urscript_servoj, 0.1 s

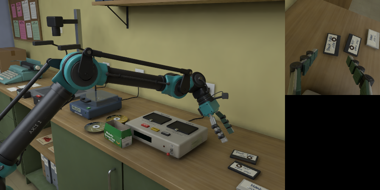R joints -28 46 105 -35 73 -112, 1050 251 86, 51 -35 -78, -57 -82 -1, 84. Camera 674 -673 555, 2 95 -30, 100 -2 0
servoj([-0.4915, 0.8046, 1.8287, -0.6127, 1.2771, -1.9477])
rq_move(71)

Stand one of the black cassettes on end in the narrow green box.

servoj([-0.4909, 0.8141, 1.8356, -0.6170, 1.2793, -1.9489])
